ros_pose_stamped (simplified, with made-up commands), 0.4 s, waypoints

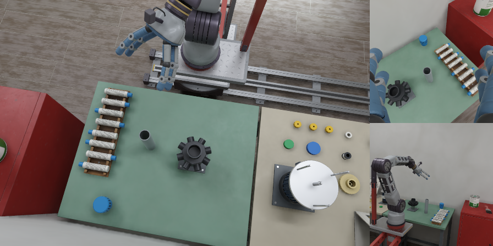R 653 -114 1222, 68 -42 -59, -56 -83 -5, 126, tips 18 -74 147, 18 74 147, -18 74 147, -18 -74 147. Base. Camera 963 45 1804, -30 -5 -95, -17 99 0
pose: {position: {x: 0.6525, y: -0.1138, z: 1.2220}, orientation: {x: 0.851, y: -0.271, z: 0.437, w: 0.110}}
gripper: {position: 0.1261}
thumb: {thumb_x: 0.0184, thumb_y: -0.0738, thumb_z: 0.1467}
index: {index_x: 0.0184, index_y: 0.0736, index_z: 0.1467}
middle: {middle_x: -0.0184, middle_y: 0.0736, middle_z: 0.1467}
ring: {ring_x: -0.0184, ring_y: -0.0736, ring_z: 0.1467}
base: {forward: 0.0000, left: 0.0000, turn_left: 0.000}

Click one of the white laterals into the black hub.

pose: {position: {x: 0.7035, y: -0.1151, z: 1.2020}, orientation: {x: 0.850, y: -0.311, z: 0.419, w: 0.077}}
gripper: {position: 0.1111}
thumb: {thumb_x: 0.0184, thumb_y: -0.0626, thumb_z: 0.1468}
index: {index_x: 0.0184, index_y: 0.0624, index_z: 0.1469}
middle: {middle_x: -0.0184, middle_y: 0.0624, middle_z: 0.1469}
ring: {ring_x: -0.0184, ring_y: -0.0624, ring_z: 0.1469}
base: {forward: -0.0002, left: 0.0000, turn_left: 0.000}
